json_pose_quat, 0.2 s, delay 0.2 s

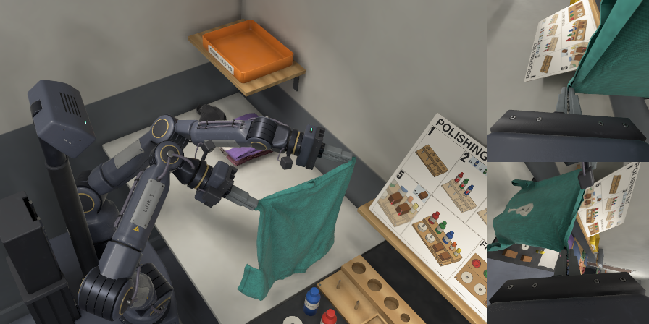R 310 -312 461, 62 -63 -47, 33 -33 88, 2. L 604 -312 456, 66 -74 -11, -8 8 -99, 2. Base. Camera -161 -943 1404, 40 57 -72, 83 -55 3
{"right": {"position": [0.310, -0.312, 0.461], "rotation": [0.476, 0.792, 0.327, 0.197], "gripper": 0.002}, "left": {"position": [0.604, -0.312, 0.456], "rotation": [0.238, -0.267, 0.696, -0.623], "gripper": 0.002}, "base": [0.000, 0.000, 0.000]}

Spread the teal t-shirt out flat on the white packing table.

{"right": {"rotation": [0.476, 0.793, 0.326, 0.197], "gripper": 0.001}, "left": {"rotation": [0.239, -0.267, 0.695, -0.623], "gripper": 0.001}}
